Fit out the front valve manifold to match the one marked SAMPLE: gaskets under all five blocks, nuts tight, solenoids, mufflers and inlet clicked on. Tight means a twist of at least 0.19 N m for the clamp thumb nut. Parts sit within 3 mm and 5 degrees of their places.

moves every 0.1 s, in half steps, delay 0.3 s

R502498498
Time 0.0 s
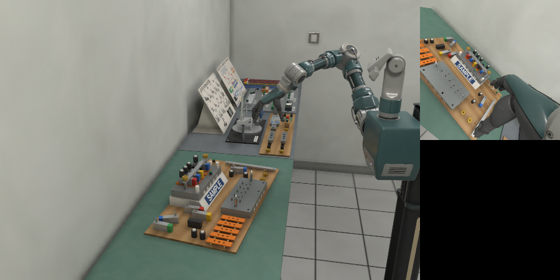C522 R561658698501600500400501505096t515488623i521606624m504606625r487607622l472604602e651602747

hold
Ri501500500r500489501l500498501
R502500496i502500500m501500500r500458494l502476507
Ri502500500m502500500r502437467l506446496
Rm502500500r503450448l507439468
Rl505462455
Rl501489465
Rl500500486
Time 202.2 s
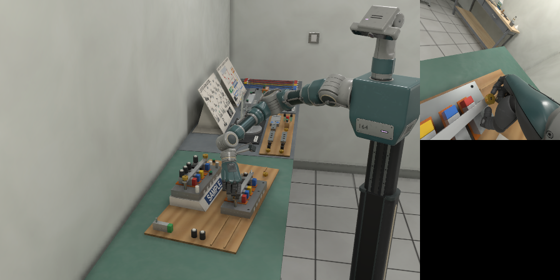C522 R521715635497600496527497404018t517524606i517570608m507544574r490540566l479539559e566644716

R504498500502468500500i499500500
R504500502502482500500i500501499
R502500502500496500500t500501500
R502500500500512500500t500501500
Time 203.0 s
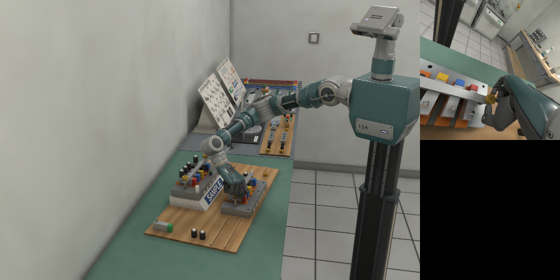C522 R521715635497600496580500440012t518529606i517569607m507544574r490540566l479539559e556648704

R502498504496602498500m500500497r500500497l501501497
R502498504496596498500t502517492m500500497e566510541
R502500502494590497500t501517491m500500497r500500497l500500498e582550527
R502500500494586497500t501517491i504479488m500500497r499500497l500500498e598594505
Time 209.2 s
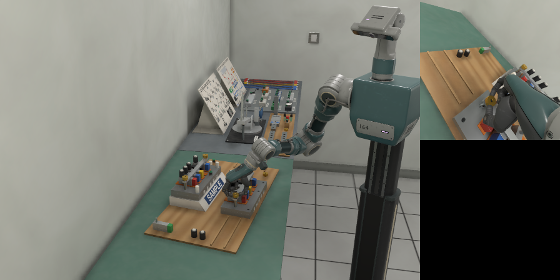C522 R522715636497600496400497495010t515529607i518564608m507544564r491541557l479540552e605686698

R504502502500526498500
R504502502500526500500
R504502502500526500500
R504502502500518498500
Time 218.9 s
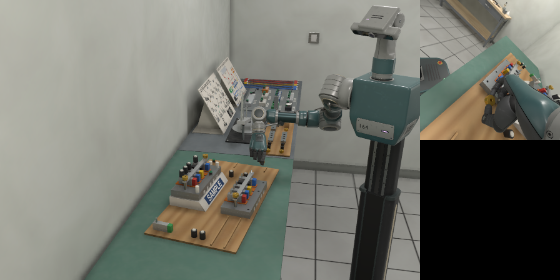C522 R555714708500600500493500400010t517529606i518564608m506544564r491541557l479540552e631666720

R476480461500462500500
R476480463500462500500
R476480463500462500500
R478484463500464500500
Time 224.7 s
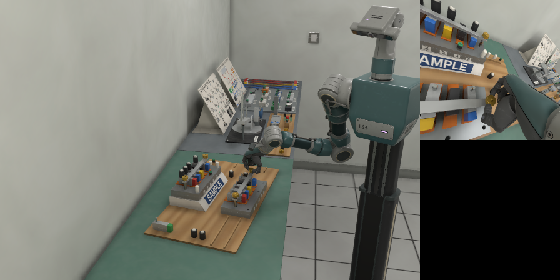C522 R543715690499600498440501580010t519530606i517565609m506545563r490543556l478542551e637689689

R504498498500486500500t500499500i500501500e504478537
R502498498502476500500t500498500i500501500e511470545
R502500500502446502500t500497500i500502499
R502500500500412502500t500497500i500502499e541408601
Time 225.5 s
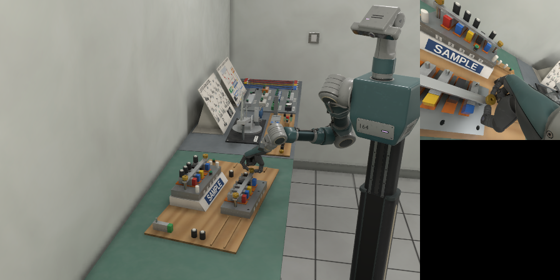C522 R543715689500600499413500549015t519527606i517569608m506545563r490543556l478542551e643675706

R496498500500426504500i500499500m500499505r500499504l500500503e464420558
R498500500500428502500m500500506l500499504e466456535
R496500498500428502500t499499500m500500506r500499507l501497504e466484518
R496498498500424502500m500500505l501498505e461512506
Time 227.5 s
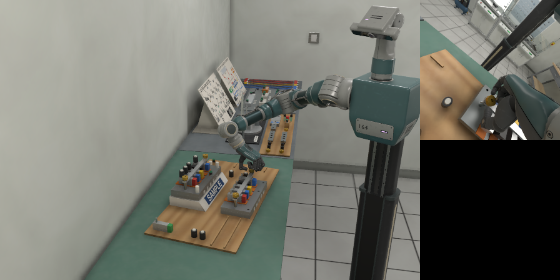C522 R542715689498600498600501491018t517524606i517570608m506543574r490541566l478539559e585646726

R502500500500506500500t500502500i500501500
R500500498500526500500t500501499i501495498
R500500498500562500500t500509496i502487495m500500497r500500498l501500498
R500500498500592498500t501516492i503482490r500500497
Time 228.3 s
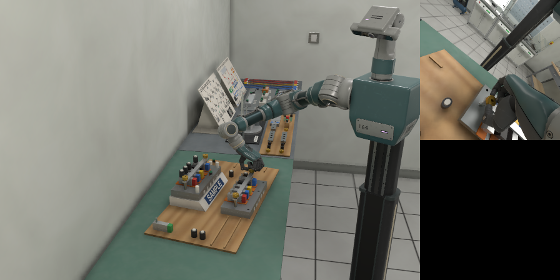C522 R542715689499600499596500471010t517530606i517565608m506543572r490541564l479539558e588649726

R500500500498608500500t501508496i502488494m500500497r500500497l500501498
R500502500500606498500t500507497i501489495m500500497l500501498
R500502500500606498500t500505498i502490496m500500497r500501497l500501498
R500502502500608500500t500504498i501492496m500500497l500501498
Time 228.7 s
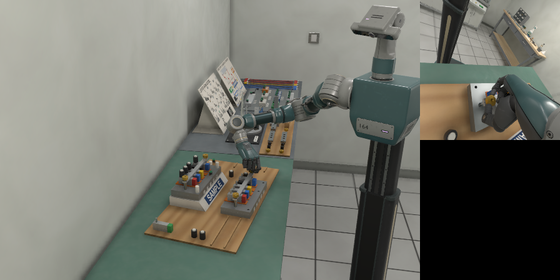C522 R542715689499600498545499411009t518530606i518565608m506543568r490540561l479539555e606658726

R500502502500608500500t499504499i501492497m500501498l500501498
R502502500500606498500t499503499i501493497r499501499
R502500500500606498500m500501499
R502500500500606500500r500501499e563554416
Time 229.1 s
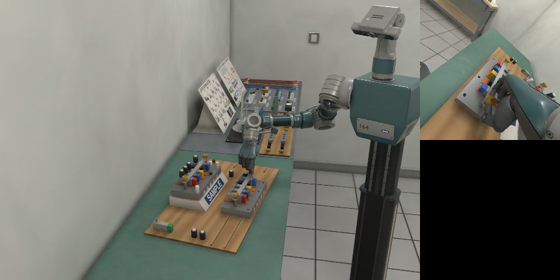C522 R542715689499600498467498406009t518530606i518565608m506543564r490541558l478541552e628666720

R504500498500606500500t500502499i501494497r500501499
R504502496500606498500e524566390
R504502496500606496500e504546422
R506500497500608496500e484528460
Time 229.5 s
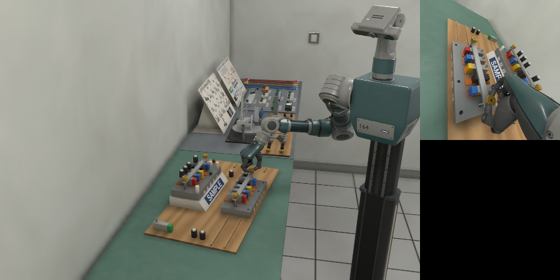C522 R542715689499600498409499458010t518530606i518565608m506545563r490542557l478541551e645674706

R507500495500608496500t500503499i501493497e461524486
R505500494500600498500t500504499i501492497e441522502
R504500496502570498500e449514509
R504500496502536498500e467506506
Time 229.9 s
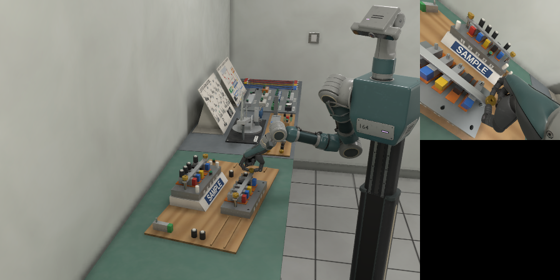C522 R542715690499600498407500537010t518530606i518565608m506545563r490543556l478541551e647685689

R504500496500514498500
Ri501493497
R504500496t500503499
Rt499503499
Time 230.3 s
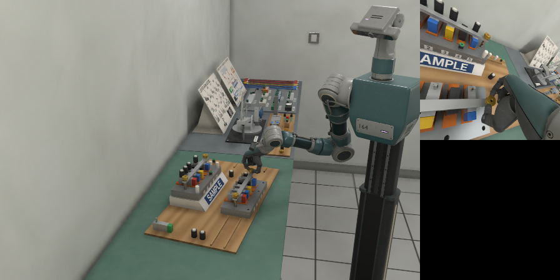C522 R542715690498600498439500579010t518529606i518565608m506545563r490543556l478541551e638688689

Rt499502499i500495498
R504500496500494498500t500501500i500498500e498492520
R504500496500490498500t500499500i500501500e500484534
R504498498500484500500i500501500e504476541
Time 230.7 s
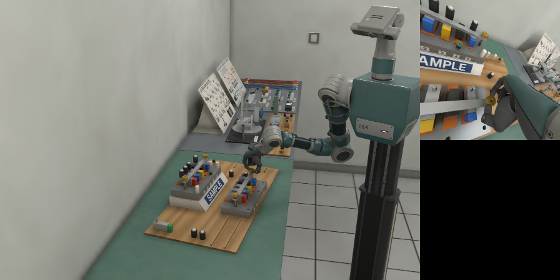C522 R542715690498600498441501581010t518529606i518565608m506545563r490543556l478541551e637689689

R502498498500476500500t500498500i500502499e511468547
R502500498500444500500t500497500i500502499
R502502500500412500500t500496500i500504499
R502500502500396502500
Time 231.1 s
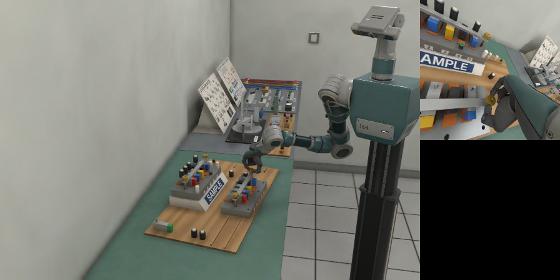C522 R543715690499600498436500577012t518529606i518566609m506545563r490543556l478541551e638686694

R500500502500396502500t499498500m500499502r500499502l500499501e512386598
R498498500500408502500m500499506r500500504l500499503e496412570
R498498500500422504500m500498507r500499503e477414564
R498498498500428502500i499499500m500499507r500498506l501499506e466424557
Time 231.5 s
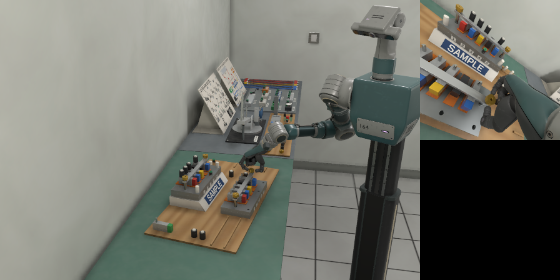C522 R543715690500600499405500531018t518525606i517570608m506545563r490543556l478541551e644668713

R498500500500428500500m500500506e464456534
R496498500500426502500m500501504r500499505e464480520
R496498498500424502500r500500502l500500502e463506508
R496500496500416502500r500500502e457544489
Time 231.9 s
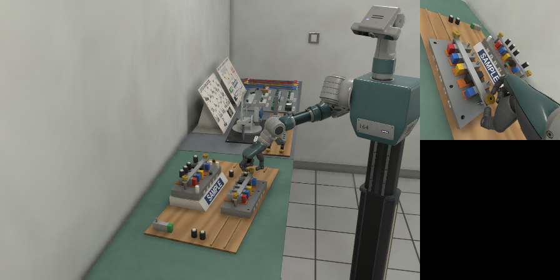C522 R542715690500600499405500469018t517524606i517571608m506543570r490541561l478540555e641650727

R497500492500408500500e444572474
R499500492500400500500e427576468
R499500492500394500500e407540486
R499498494500392500500
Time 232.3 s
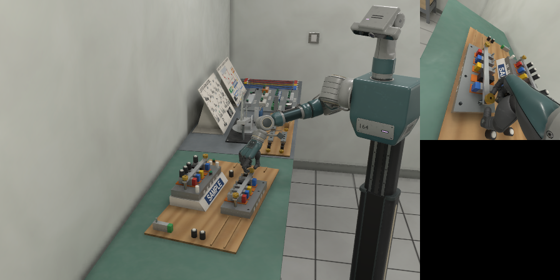C522 R542715690499600499431499428018t517524606i517570608m506543574r490540565l479540559e633652728

R500498496502392500500
R502500496502394500500
R502500496502394500500
R502498498504392500500
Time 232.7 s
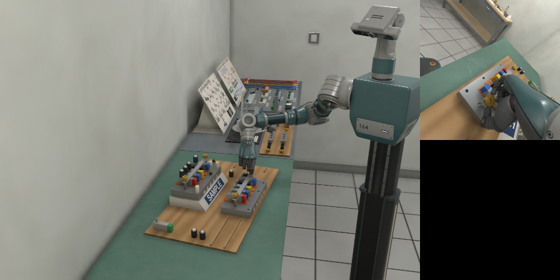C522 R541715689498600498509498400018t517524606i517570608m506543574r490540566l478540559e616660725

R502498498504392500500e405446500
R502498498502394500500e414438499
R504498498502398500500t500502500i500498500
R504498498502424500500t500505500i501495500
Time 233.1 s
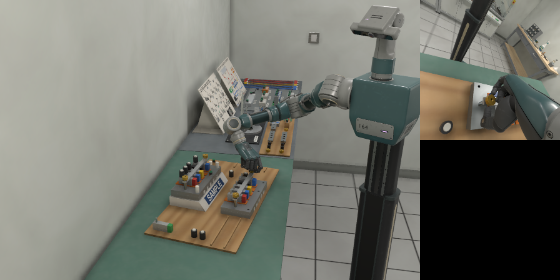C522 R541715689498600498578500437018t517524606i517570608m506543574r490540566l478540559e596652727

R502500498500454500500
R502500500500476500500i500496500
R502500500500490500500t500502500i499500500
R502500500500506500500i500501500
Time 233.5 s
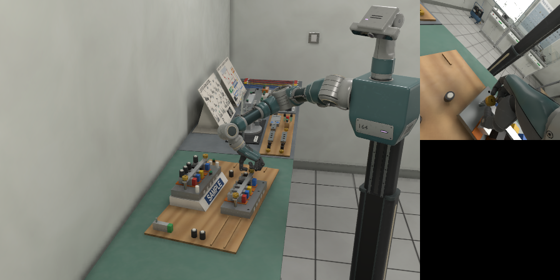C522 R542715688499600499600501503015t517526606i517568608m506543574r490540566l478540559e581642726

R500500498500522500500t500500499i501496498
R500500498500556500500t501508496i502488495m500500498r500501498l501500498
R500500498500590500500t501515493i503482491m500500497r500500497e548534507
R498500498498606500500t502514494m500500497r500500497l501500497
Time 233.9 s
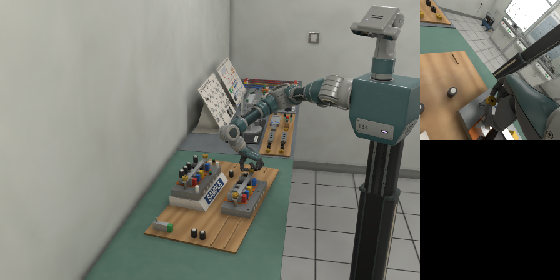C522 R542715689499600498599501514011t517529607i517566608m506543574r490540566l478540559e580641726

R498500500498610500500i503484492m500500497r500500497
R498500500500610498500t501512495i503485493m500500497r500500497l500500498
R498500500500608498500t500510496i503486494m500500497r500500497l500500498
R498502500500608500500t500509496i503487494m500500497r500500497l500500498e601560481
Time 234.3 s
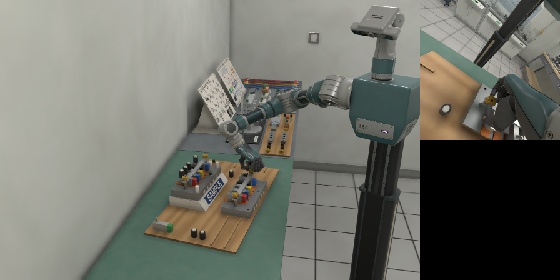C522 R542715689499600499594500466010t517530606i517565608m506544572r490540564l479540557e590648727

R498502500500610500500t500507497i502488495m500500497l500501498
R498502500498610500500t499506497i500489495m500500497r500501497l500501498
R500502500500608500500t499505498i500491496m500500497l500501498
R500502502500608498500t499505498m500501498l500501498
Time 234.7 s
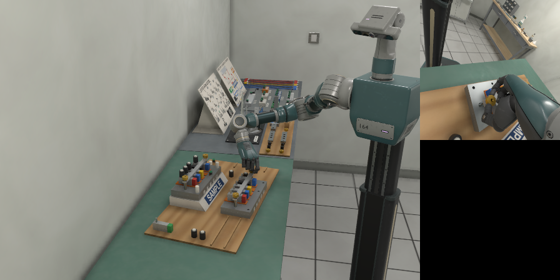C522 R542715689499600499531499405009t518530606i519565608m506544567r490540560l479540554e610658726

R500502502500610498500t499504499i501492497r499501499
R500502502500610500500i501493497m500501499
R502502500500608500500r500501499
R502502500500608500500t499503498i501494497r500502499e549566399
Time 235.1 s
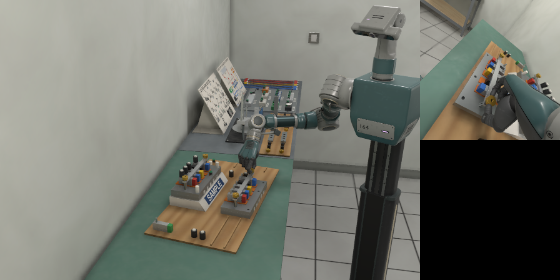C522 R542715689500600498452498412010t518530606i518565608m506544564r490541557l478541552e632667719

R502502498500608498500e528572388
R504502496500608496500t499503499e509550416
R504500496500608496500t499504498i501493497e489530457
R504500496502606498500t500505498i502491496e466526482
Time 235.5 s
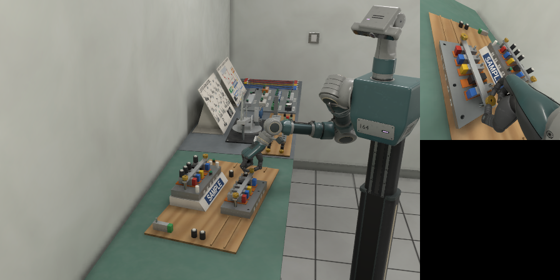C522 R542715689499600498403499475010t518529606i518565608m506545563r490542556l478542551e646677703

R504500496502604498500e444524498
R504500496500574498500t500506498e447516506
R504500496500540498500e465508506
R504498496500516498500
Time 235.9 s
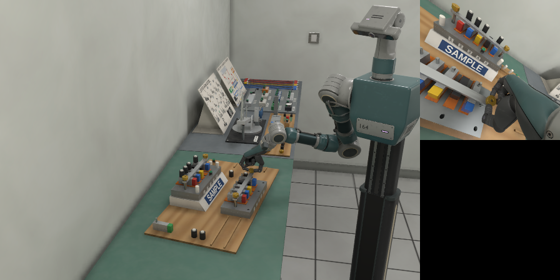C522 R542715690499600498415500553010t517530606i518565607m506545563r490543556l478542551e644685690

hold
hold
R504500498500494500500t500504498i501493497e500490518
R504498498500490500500t500501499i500497499e503482530
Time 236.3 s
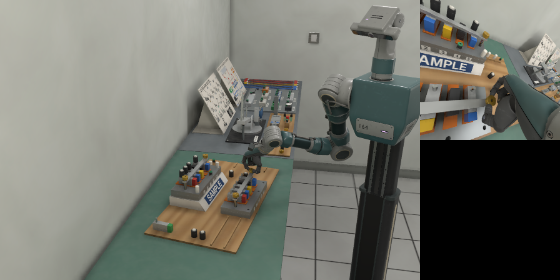C522 R542715690499600498441501581010t517530606i518565608m506545563r490543556l478542551e637688691

R504498498500486500500t500499500i500501500e504478539
R504498498500476500500i500501500e511470545
R502500500500442500500t499498500i500502500
R500500500500408500500t499497500i500502500e539400603
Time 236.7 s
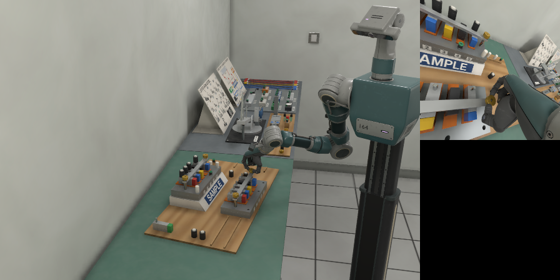C522 R542715690499600498438501579010t518530606i518565608m506545563r490543556l478542551e637686694

R502500500500394502500t499496500i499503499e531382608
R502498500498396502500i500503499e517394586
R498496500498408504500t500498500i500501500m500499505r500499502l501498502e499412566
R496496500500420504500l501498503e475406568
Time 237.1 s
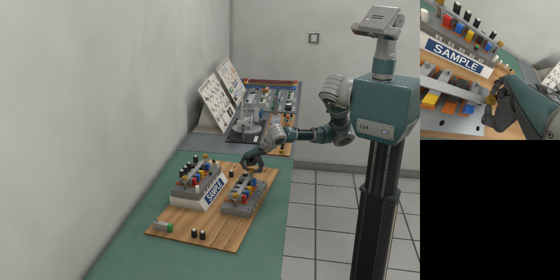C522 R542715690500600499413500548014t517528606i518568608m506545563r490543556l478542551e642674708

R496498500500428502500i499500500m500500506r500498506l500499505e466426555
R498498498500428502500i499500500m500500506r500499504l500499504e469460531
R496498498500426502500m500500505e466484518
R496498498500424502500m500500504r500500502l500500502e461504510
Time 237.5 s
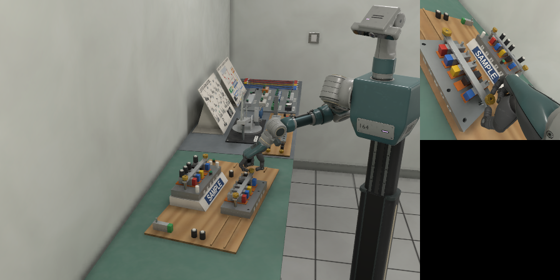C522 R542715690500600499402500482018t517524606i518570608m506544567r490542558l479540553e642653725

R496498496500416502500m500500502r500500502e455540491
R497498494500406502500r500500502l501500502e444568476
R497500492498398500500t500499501r500500502l501500502e425578468
R499500492500394500500r500500502e405546482
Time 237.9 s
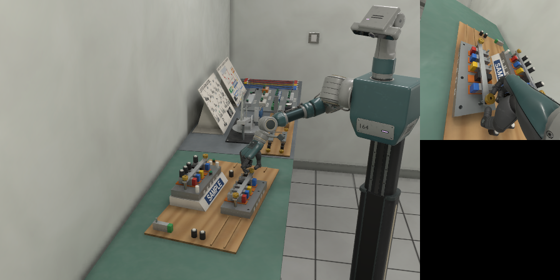C522 R542715690500600499426499433018t517524606i517570608m506544573r490541562l478539557e635648729

R499498494502390500500e393500504
R500498496502390500500r500499501
R500498496502390500500r500499501
R502498496502390500500
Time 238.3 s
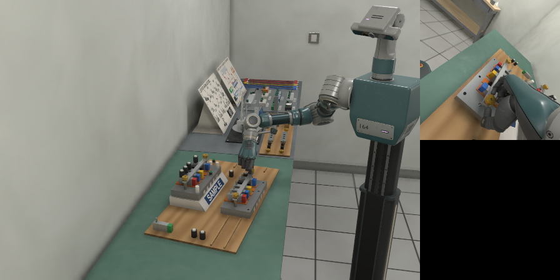C522 R541715689499600498490498400018t517524607i517570608m506544574r490541565l479539559e621661724

R502498498502390500500e401448503
R502500498502390500500e405438502
R502500498502392502500
R504498498502392502500t500502500i500499500
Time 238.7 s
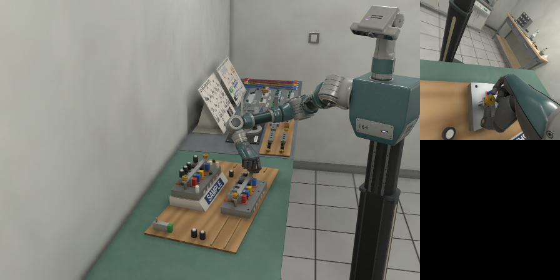C522 R541715689499600498558499419019t517523607i517570608m506544574r490540566l479539559e599655727

R504498498502416500500t501505500i501495500
R502498498502448500500
R502500500500474500500i500495500
R502500500500486500500t500502500i499500500
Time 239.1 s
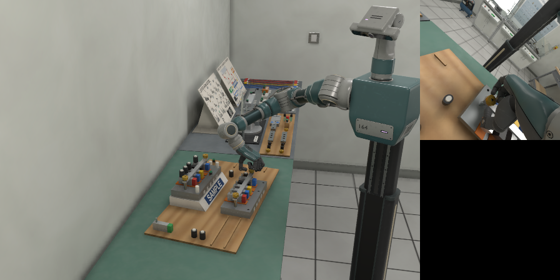C522 R542715689499600498600501497018t517524607i517570608m506544574r490540566l479539559e583643726

R502500500500502500500i500501500
R500500498500518500500t499499499i500498499e502502500
R500500498500550500500t500506497i502490496m500500498r500500498l500500499
R500500498500586500500t501513494i503484493m500500497r500500497l500500497
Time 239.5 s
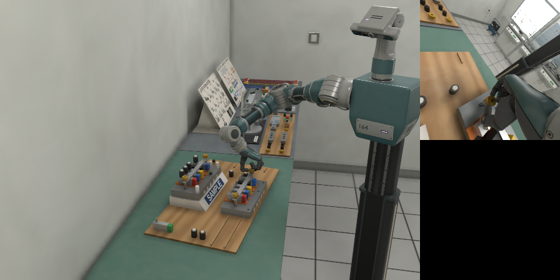C522 R542715689499600498597501524012t518528607i517566608m506544574r490540566l479539559e579640726

R498500498498606500500t502514493i503483491m500500497r500500497
R498500498498612500500t502514494i503484492m500500497r500500497l501501497e570542508
R498500500500612498500t501512495i503485493m500500497r500500497
R498500500500612498500t500510496i503486494m500500497r500500497l501501498
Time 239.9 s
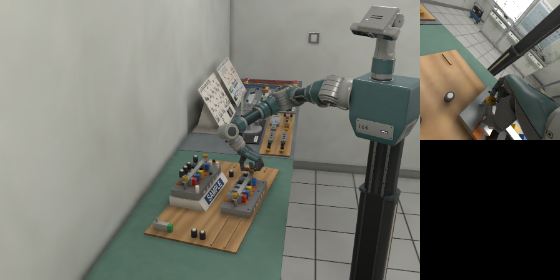C522 R542715689499600499599501488010t517530606i518565608m506544572r490540564l479539558e584644726

R498502500500612500500t500508496i502487494m500500497r500500497l500500498e600566483
R498502500498612500500t499507497i501488495m500500497l500500498
R498502500498612500500t499506497i500489495m500500497r500501497l500500498
R500502500500610498500t499505498i500491496m500500497l500501498
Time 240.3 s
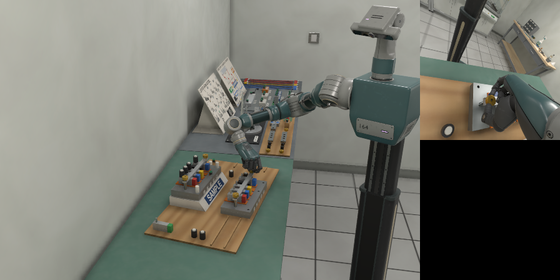C522 R542715689500600499567499425009t518531606i518565608m506544569r490540561l479540555e601653728

R500502500500610498500t499504498i501492496m500501498e601538457
R500502502500612500500i501493497m500501498r499501499l500501499
R500502502502612500500t499503499l500501499
R502502500500610498500r500501499
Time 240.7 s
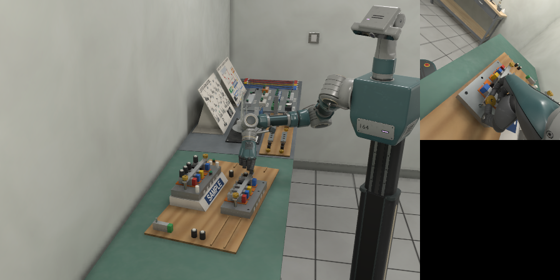C522 R542715689500600498480498402010t518530606i517565608m506544564r490541557l479541552e624664722

R502502498500610498500r500502499
R502500498500610500500
R504502496500610498500e516566393
R504502496500610496500e491544433
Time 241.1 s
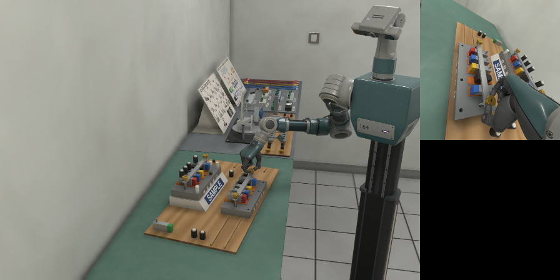C522 R542715689500600498414499449010t518530606i517565608m506545563r490542556l478542551e643673709

R504502496500610496500e469530469
R504502496502608498500e447524490
R504500496502584498500e445518502
R504500496500546498500e461508506
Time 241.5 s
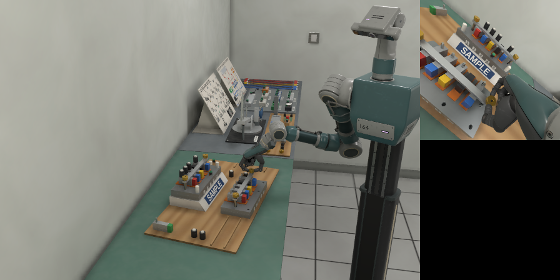C522 R542715690499600498404500530011t517530606i517565608m506545563r490543556l478542551e647685689

R504500496500518498500
hold
hold
R504500498500496498500t500502499i501495498e500492520
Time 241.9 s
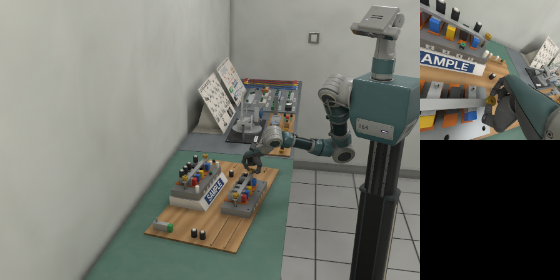C522 R542715690499600498438500579011t518530606i517565608m506545563r490543556l478542551e638689688

R504500498500492500500t500501500i500499500e503484532
R504498498500486500500t500499500i500501500e506478539
R504498498500476500500t500498500i500502500e513470546
R502500500500442500500t500497500i500502499
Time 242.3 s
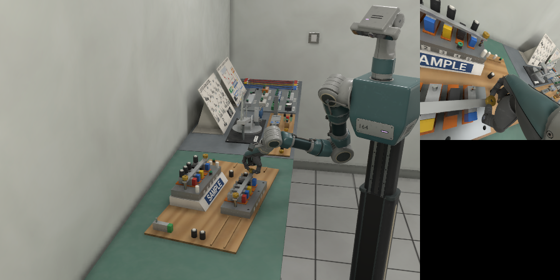C522 R542715690499600499440500580011t518530606i517565608m506545563r490543556l478542551e637689689

R502500500500408500500t499497500i499502500
R502500500498396502500t499496500i499503500
R500498500498396502500e510380608
R498496502500406504500e486384593
